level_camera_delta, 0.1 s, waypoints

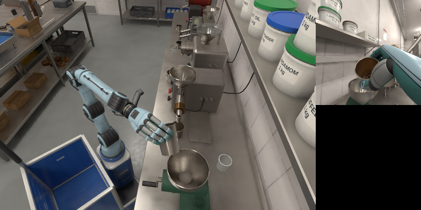R 35 592 432, 81 47 -34, 12 -71 -69, 70, tips 18 11 148, 25 98 149, 4 101 149, -15 95 144, -33 95 130. Camera 1084, 0 71 70, 100 0 0

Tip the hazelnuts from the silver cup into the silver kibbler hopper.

R521491432495504523486t501535494i499480497m501488498r500494499l500500500
